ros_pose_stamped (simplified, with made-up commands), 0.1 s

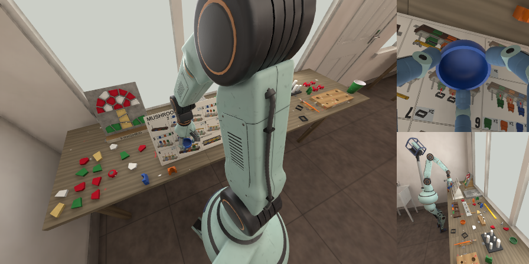R 341 -83 165, 1 1 -100, 61 79 1, 52, tips 0 -33 147, 30 17 147, -30 17 147. Base. Camera 24 155 725, 44 -45 -78, -72 -70 0
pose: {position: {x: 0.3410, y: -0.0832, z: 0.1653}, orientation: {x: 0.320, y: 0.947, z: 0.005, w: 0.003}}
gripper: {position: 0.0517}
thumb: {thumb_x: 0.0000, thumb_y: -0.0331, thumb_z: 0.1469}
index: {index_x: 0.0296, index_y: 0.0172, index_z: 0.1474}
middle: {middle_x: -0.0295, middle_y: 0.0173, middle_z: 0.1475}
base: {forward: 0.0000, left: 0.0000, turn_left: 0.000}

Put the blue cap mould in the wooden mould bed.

pose: {position: {x: 0.3247, y: -0.1354, z: 0.1693}, orientation: {x: 0.337, y: 0.942, z: -0.001, w: 0.005}}
gripper: {position: 0.0371}
thumb: {thumb_x: 0.0000, thumb_y: -0.0221, thumb_z: 0.1436}
index: {index_x: 0.0139, index_y: 0.0086, index_z: 0.1417}
middle: {middle_x: -0.0129, middle_y: 0.0085, middle_z: 0.1417}
